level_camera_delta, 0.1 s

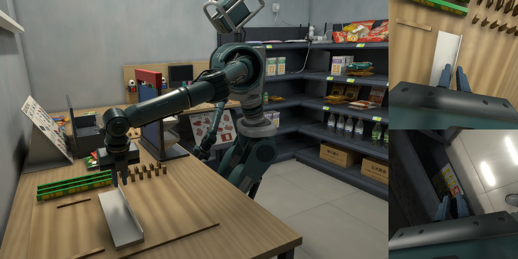R -29 717 1645, -52 84 15, 85 50 15, 17. L -238 381 760, -13 96 27, 89 -1 45, 15. Base. Camera 1274, -1 28 96, 100 4 0

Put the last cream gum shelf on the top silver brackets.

R500500500 L500506500 B500500500
